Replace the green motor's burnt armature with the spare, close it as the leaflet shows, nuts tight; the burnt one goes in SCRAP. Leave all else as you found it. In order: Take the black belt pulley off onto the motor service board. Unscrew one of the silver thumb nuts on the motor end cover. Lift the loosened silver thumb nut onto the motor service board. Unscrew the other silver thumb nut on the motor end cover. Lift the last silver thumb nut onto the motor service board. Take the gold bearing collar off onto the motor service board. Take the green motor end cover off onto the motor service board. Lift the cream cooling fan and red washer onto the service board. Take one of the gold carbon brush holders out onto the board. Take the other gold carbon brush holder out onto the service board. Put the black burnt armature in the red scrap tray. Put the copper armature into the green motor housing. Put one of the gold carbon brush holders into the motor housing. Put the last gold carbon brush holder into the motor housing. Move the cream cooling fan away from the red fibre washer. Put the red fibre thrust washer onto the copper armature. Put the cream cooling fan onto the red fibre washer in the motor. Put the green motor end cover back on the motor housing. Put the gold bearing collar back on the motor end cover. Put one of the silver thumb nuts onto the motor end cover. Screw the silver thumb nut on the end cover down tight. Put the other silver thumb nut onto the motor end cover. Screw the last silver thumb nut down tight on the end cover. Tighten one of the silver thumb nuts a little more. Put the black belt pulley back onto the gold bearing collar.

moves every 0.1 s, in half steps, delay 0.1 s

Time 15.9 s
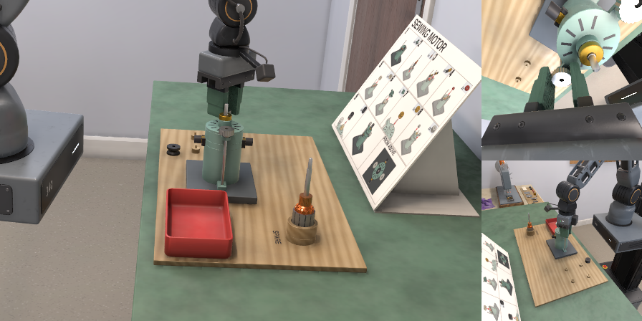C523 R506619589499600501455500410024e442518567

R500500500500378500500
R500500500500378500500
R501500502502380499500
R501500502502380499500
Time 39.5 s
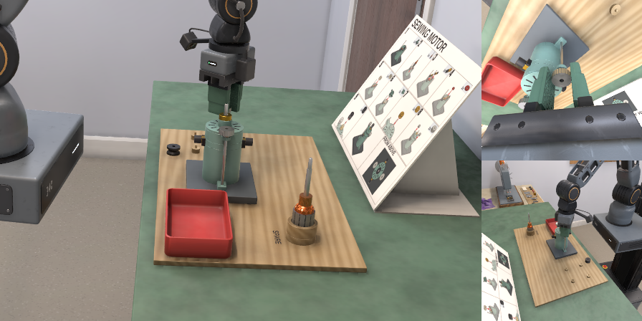C523 R506618589500600500535500594025e441518567

hold
R500498500500496500500
hold
R500500500
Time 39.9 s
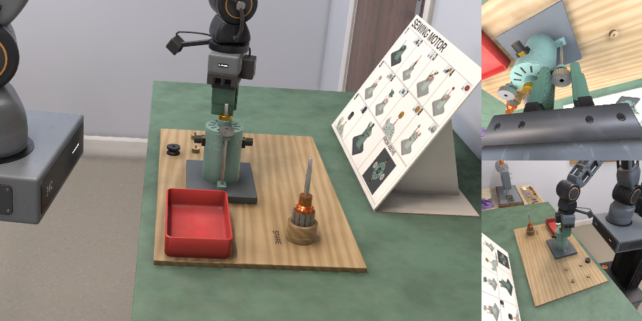C523 R506618589500600500515500599025e441518567

R500498500500502500500
R498484501500510500500
R495470504500524500500
R484464522500556500500
R472466542500586500500
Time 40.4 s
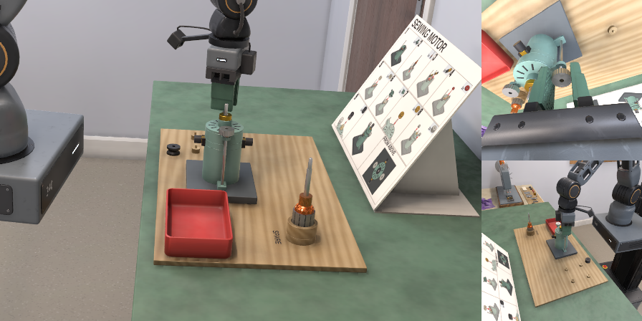C523 R506615589500600500523500597025e439517567

R460484556501602502500
R455504563501608502500
R455520563501612502500
R456530561500612500500
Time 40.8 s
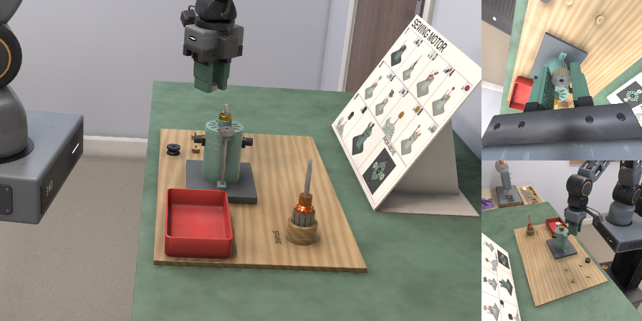C523 R497612602500600500586500551025e434515570

R458540557500612500500
R463546554500612500500
R467552548501612502500
R469558544503610500500
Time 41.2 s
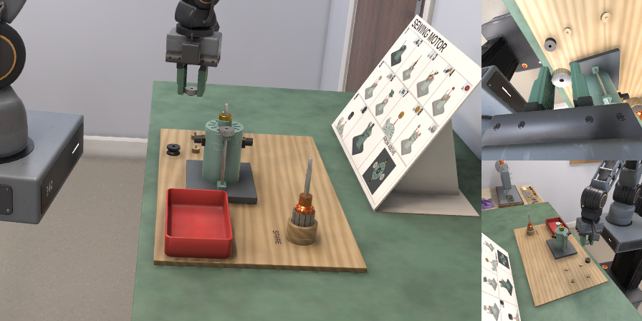C523 R488621614500600500596500471025e436517576

R474564538502610499500
R479570529500610500500
R486572521500608500500
R491570512500598500500
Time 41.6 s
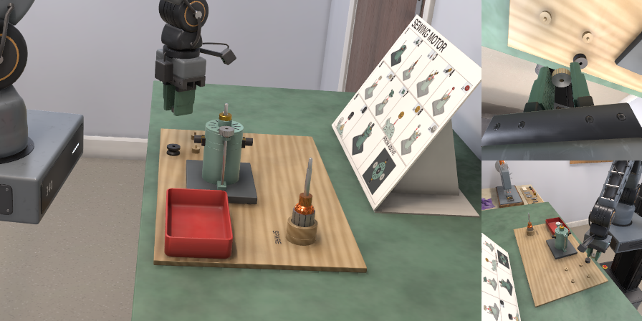C523 R483635621499600500545500411025e441523585

R496556505502562499500
R500542500502524499500
R499528498
R500518500
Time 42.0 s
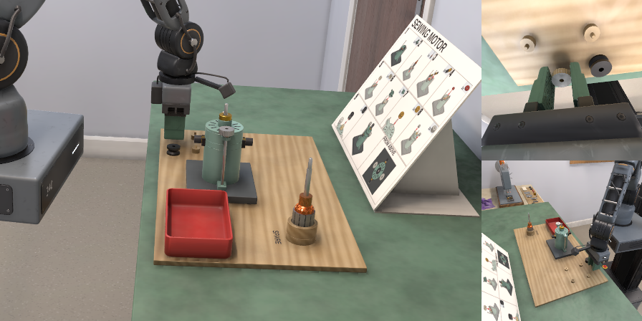C523 R482646622500600500509500400025e445527589

R500510500
hold
hold
R500500500
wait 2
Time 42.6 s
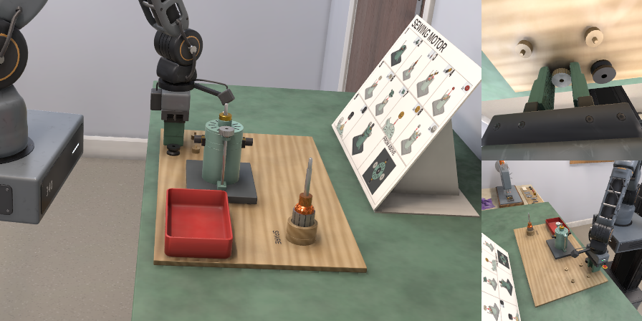C523 R482648622500600500509500400025e446528590

hold
R500500500500500500511
hold
hold
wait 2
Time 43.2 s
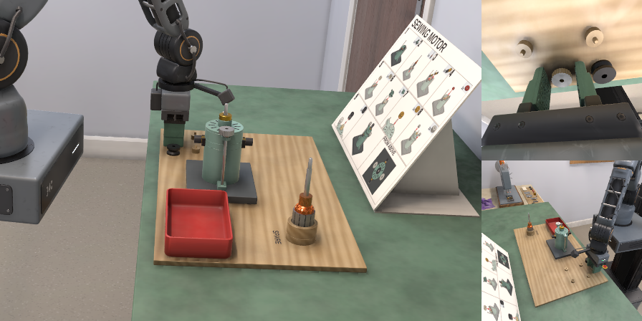C523 R482648622500600500509500400036e446528590

hold
R500494500500504500500
R502478499500512500500
R502454493501532502500
R508428481501566502500
R514412466500596500500
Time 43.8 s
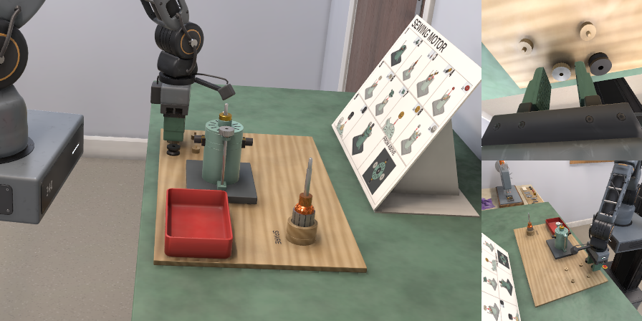C523 R482643622500600500497500400036e444525587

R522412453500608500500
R528418441498612501500
R532424430498612501500
R534430423500612500500
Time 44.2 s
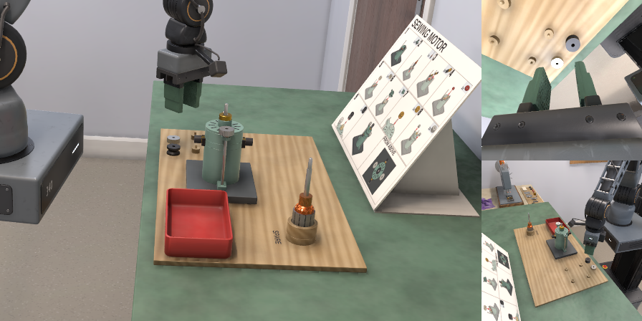C523 R487623611499600501422500437036e434516573

R536438419500612500500
R538446415498612501500
R540452411498612501500
R542458410497612500500
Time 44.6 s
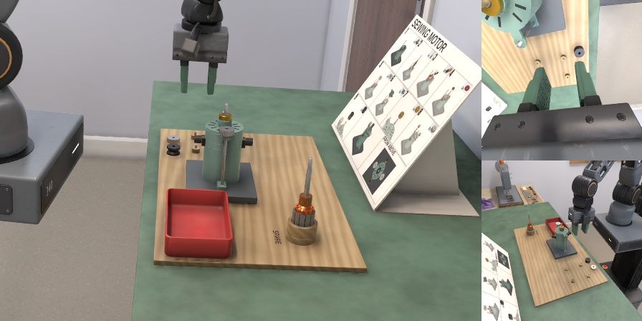C523 R494611596499600501400499504036e430514566

R544470406497612500500
R544486406500600500500
R542510410500574500500
R534528426497544500500
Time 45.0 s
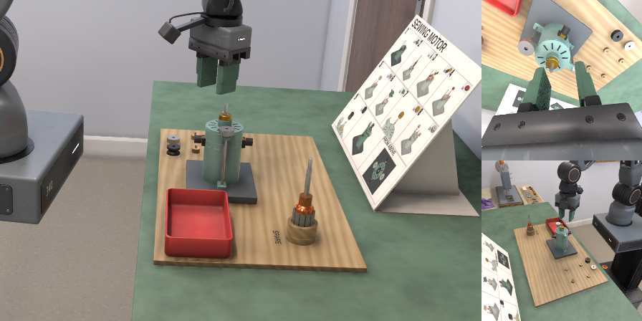C523 R504604574500600502438498579036e432514560

R521540456497518500500
R510536480
R504522495
hold
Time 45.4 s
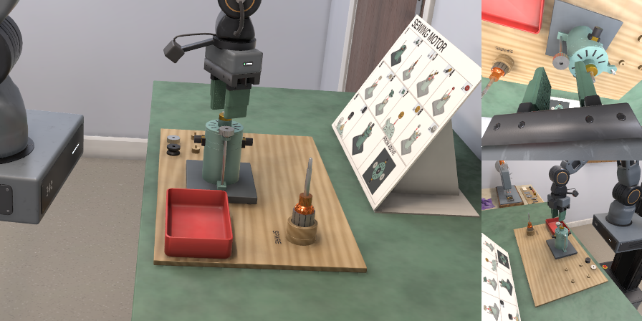C523 R508611565500600501450499586036e437515559

hold
hold
R498518501
R498536501
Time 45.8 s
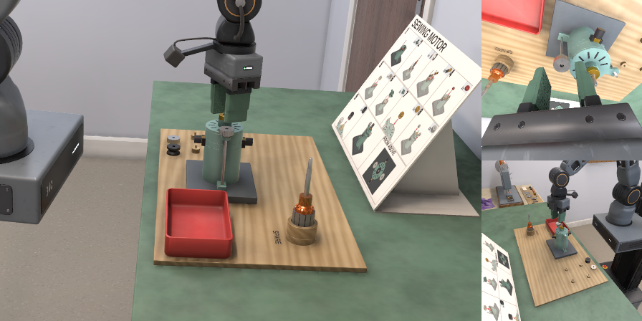C523 R508612565500600500449499586036e437516559

R500538500
R500528500
R499514498
hold
